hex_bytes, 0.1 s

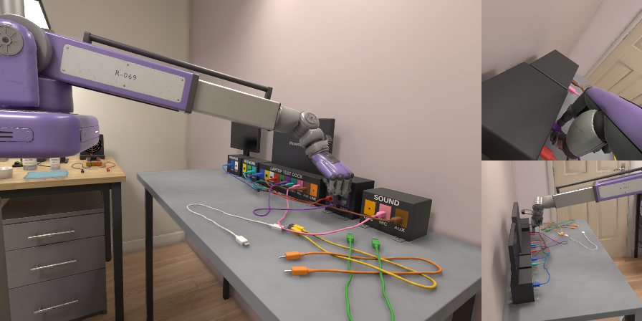R 279 195 684, 11 99 9, 53 2 -85, 0, tips 16 39 123, 16 65 123, 7 32 71, -8 29 64, -18 31 57. Base. Camera 248, 1 14 99, 100 -5 0

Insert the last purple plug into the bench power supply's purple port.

804800800800800800FFF800800800800800800800800800800800800800800800800800800
